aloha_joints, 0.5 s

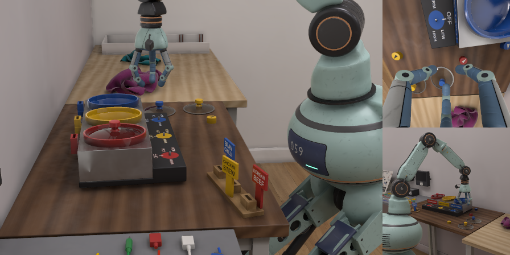R joints 49 23 106 13 44 -2, 297 -355 120, 1 0 -100, 56 -83 0, 43, tips 0 -29 146, 26 15 147, -26 15 146. Torso joints 152. Base. Camera 833 955 456, -43 -85 -32, -89 45 0
[0.854, 0.397, 1.857, 0.232, 0.765, -0.040, 0.30, 0.000, -0.029, 0.146, 0.026, 0.015, 0.147, -0.026, 0.015, 0.146, 0.152, 0.000, 0.000, 0.000]

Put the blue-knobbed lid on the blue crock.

[1.007, 0.578, 1.774, 0.261, 0.695, 0.100, 0.30, 0.000, -0.029, 0.146, 0.026, 0.015, 0.146, -0.026, 0.015, 0.146, 0.152, 0.000, 0.000, 0.000]
